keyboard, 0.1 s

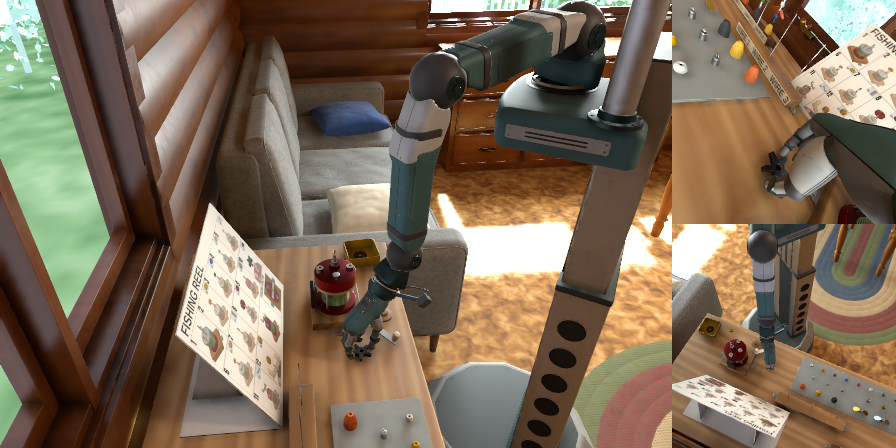R 44 823 770, 0 100 0, -87 0 -50, 21, tips 15 21 124, 15 72 126, 7 43 74. Base. Camera 839, -1 54 84, 100 1 0

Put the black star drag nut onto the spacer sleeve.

> x1
